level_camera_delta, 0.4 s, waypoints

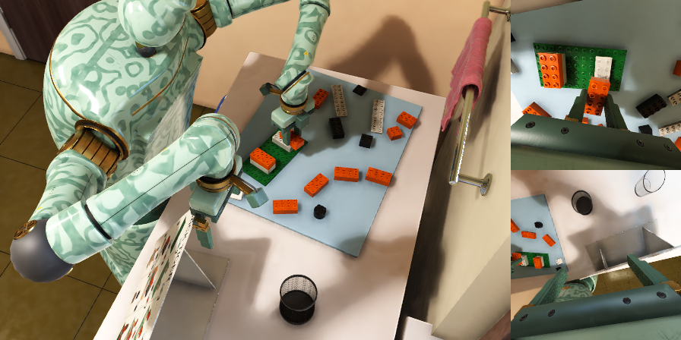R -81 816 480, 0 100 0, -38 0 -92, 110. L 72 1100 888, 0 100 -1, 75 0 66, 31. Base. Camera 1868, -2 82 58, 100 2 0

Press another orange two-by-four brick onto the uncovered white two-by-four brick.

R500500500500500500500 L481513527501483500469 B500500500
